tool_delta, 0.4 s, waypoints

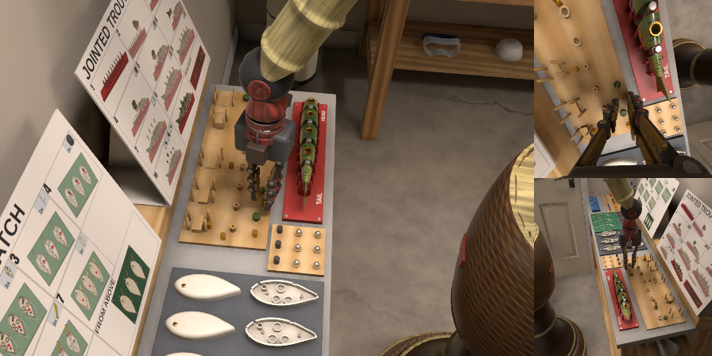R 12 802 656, 0 100 0, 94 0 -35, 17. Base. Camera 852, 2 76 65, 100 -2 0

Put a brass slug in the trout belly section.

R501500514 B500500500
